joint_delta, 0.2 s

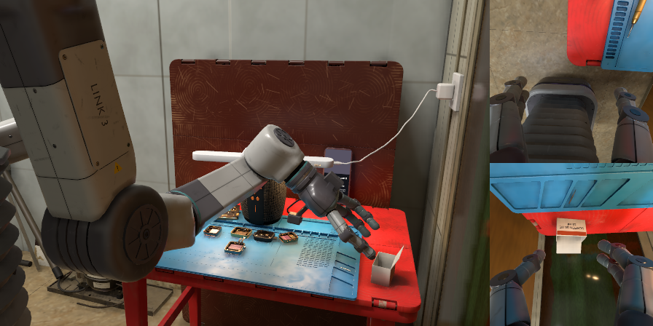R joints 20 5 8 85 -45 -82 -4, 519 -568 75, 1 -76 -65, 100 1 0, 80, tips 0 -49 146, 12 48 147, -12 48 147. L joints 18 -6 -52 101 -4 -106 142, 411 -51 60, -1 0 -100, 0 -100 0, 126, tips 0 75 145, 12 -74 147, -12 -74 147. Torso joints 119. Camera -197 -550 419, 92 27 -28, 28 -96 0

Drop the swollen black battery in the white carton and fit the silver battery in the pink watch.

R500505502484503513509501t500500500i500500500m500500500
